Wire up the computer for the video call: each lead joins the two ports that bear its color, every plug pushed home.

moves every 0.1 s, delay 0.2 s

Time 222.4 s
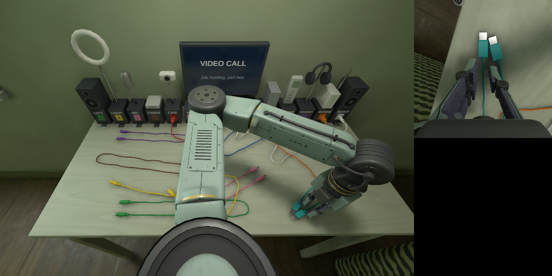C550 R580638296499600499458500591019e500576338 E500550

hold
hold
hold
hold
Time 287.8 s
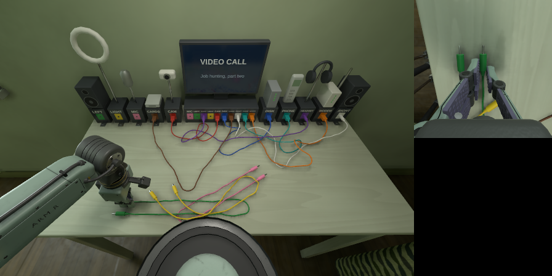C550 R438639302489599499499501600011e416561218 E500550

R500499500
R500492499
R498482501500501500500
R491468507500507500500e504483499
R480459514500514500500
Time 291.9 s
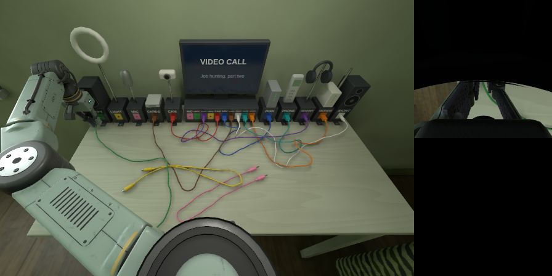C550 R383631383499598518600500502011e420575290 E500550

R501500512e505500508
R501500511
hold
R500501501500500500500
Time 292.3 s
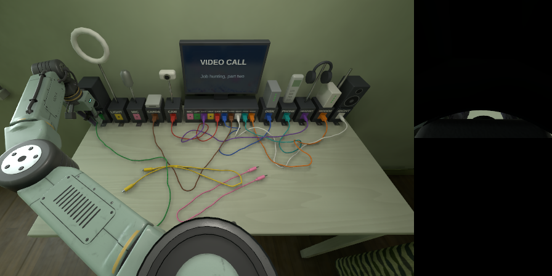C550 R383630385500598519600500502011e421574292 E500550

hold
hold
hold
hold
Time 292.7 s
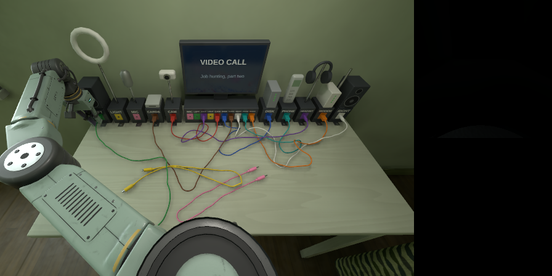C550 R383630384500598517600499502010e422574292 E500550

hold
R500500500500500500500
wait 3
R500500500500500500510
R500501500500500501506
R500500500
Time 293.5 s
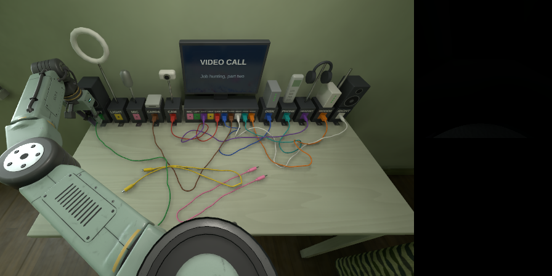C550 R383630384500598518600499502010e422574292 E500550

R499494498
R500486493500499500521
R502480480500494500500
R506480467500487500500
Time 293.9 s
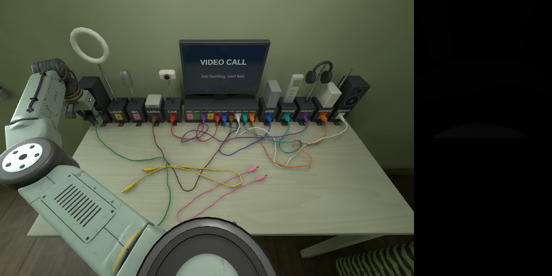C550 R383630384499598517600500502017e421574292 E500550

R514486459499477500500e481487447
R523495457498469499500e485487449
R528501460498465498500e490489457
R528502463498462498500
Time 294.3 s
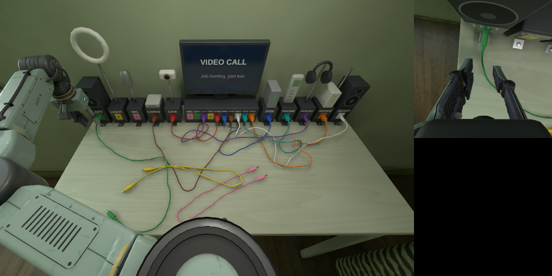C550 R386622372495598517598501521038e415569276 E500550

R526502465498461498500
R525502467498461497500e498491476
R525502468499461497500e499490479
R525502469499461497500e499493481
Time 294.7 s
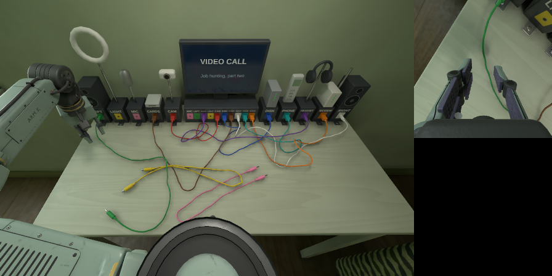C550 R397622356489599511573501568038e411565259 E500550

R525502468499461497500e500493481
R525501468499461497500e501492482
R525501467499461497500e501494480
R526501466500461497500e502493478
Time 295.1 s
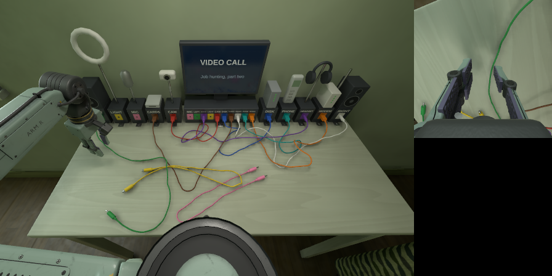C550 R408623343488599504525499597038e411562250 E500550

R528502465500462497500
R529502464500463497500
R529502464500467498500
R528502465500471498500e506492472
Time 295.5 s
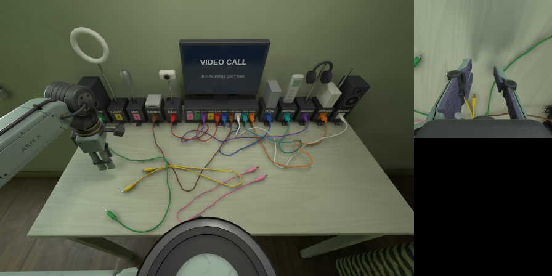C550 R419624329491600498470499595038e412559240 E500550

R522501472500481498500
R515501482500490499500
R507501492
hold
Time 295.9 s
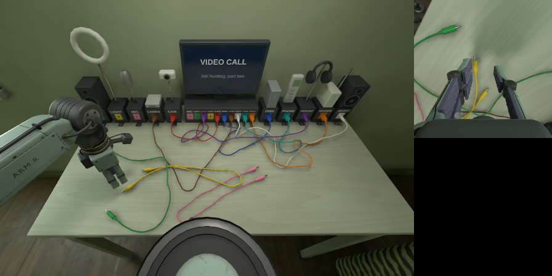C550 R430624315494600496435499576038e414556229 E500550

R500500499500500499500
hold
R500500500
hold
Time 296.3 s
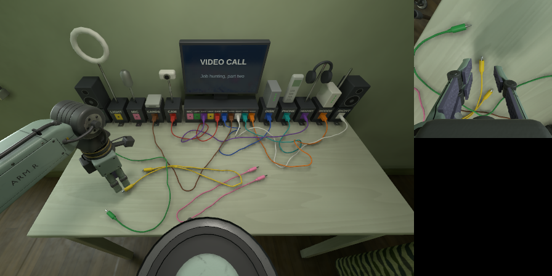C550 R431625312495600496432499573038e414556227 E500550

hold
R503505502499500500485
R506511505
R510520508
R512526509500501500500
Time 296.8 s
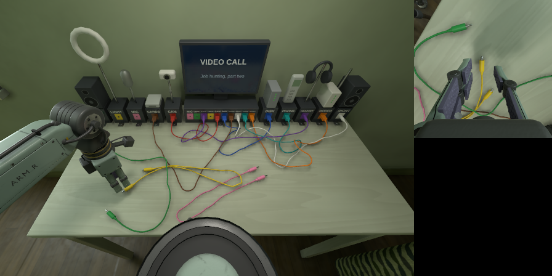C550 R432625313495600496432500573038e414557227 E500550

R509526506
R503520502
R501514500
R500508500500500500480
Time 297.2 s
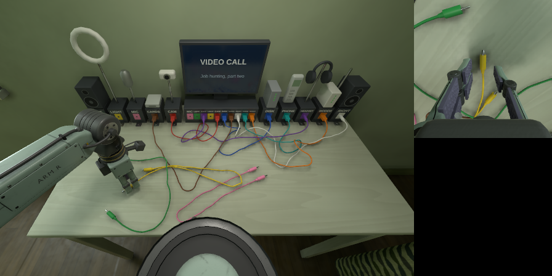C550 R436635316495600495433500574036e412561233 E500550

hold
hold
R500501500
R500501500501500500496
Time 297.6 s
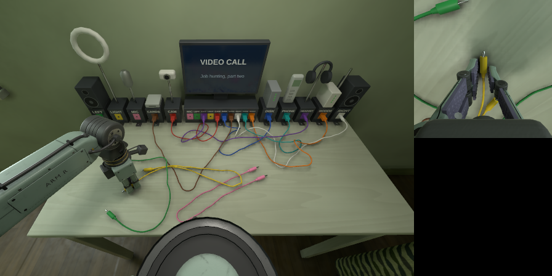C550 R436639316495600495433501574013e412563234 E500550

hold
R500499500
R500493500e501494499
R499483501500502500500e502488499
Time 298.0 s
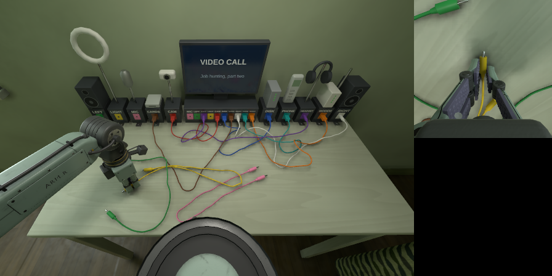C550 R436639316495600496433500574011e412564233 E500550

R496468503499511500500e503483499
R491458507499521500500e503484500
R483459514500530499500e502489503
R475469520500535499500e500495509
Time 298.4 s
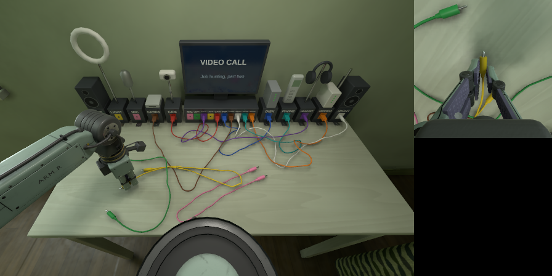C550 R435632316495600496438500578011e412559233 E500550

R473480526500539500500e498501516
R475489530500539501500
R478495533500540501500
R480498535500541500500
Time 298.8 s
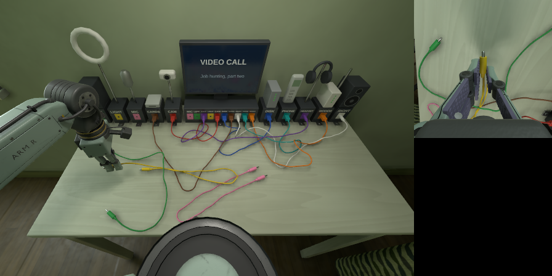C550 R426618324495600498483501599011e413557236 E500550

R483501535500541500500e498508529
R485503535501541500500e499507528
R486504537501541501500e500509529
R486506538501541501500e501511532
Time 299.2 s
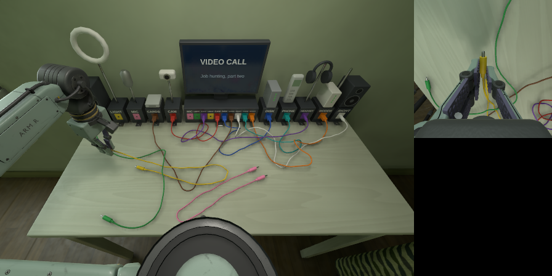C550 R418616339495600501541501591011e411561248 E500550

R486507540501541500500e503510535
R485506541501540500500e505509536
R484507544501538501500e508509542
R484509546501535501500e512507546
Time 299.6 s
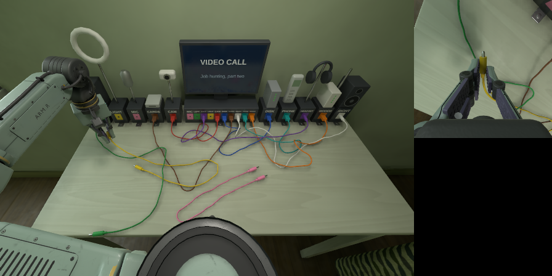C550 R412618355498600504585500552011e412565262 E500550

R485517546500525501500
R487523541501515501500
R493523527501507501500
R497519514
